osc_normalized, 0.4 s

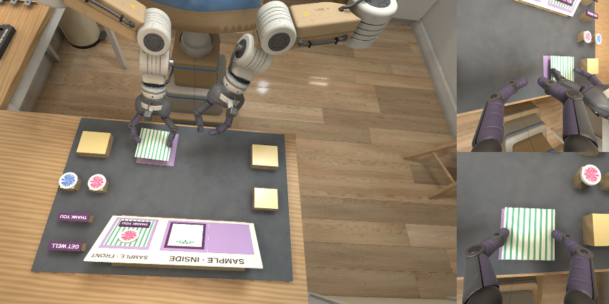R 467 -84 55, 50 -10 -86, -4 -99 9, 73, tips 0 -49 146, 0 40 147. L 454 73 124, 37 -39 -84, -2 -91 41, 16, tips 0 16 146, 0 -16 146. Base. Camera 779 88 718, -40 7 -91, -4 99 10

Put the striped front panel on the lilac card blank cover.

[0.000, 0.027, -0.081, 0.000, 0.000, 0.000, 0.07, 0.000, 0.000, 0.000, 0.000, 0.000, 0.000, 0.001, -0.002, 0.000, 0.000, 0.000, 0.000, 0.75, 0.000, 0.000, 0.000, 0.000, 0.000, 0.000, 0.000, 0.000, 0.000]
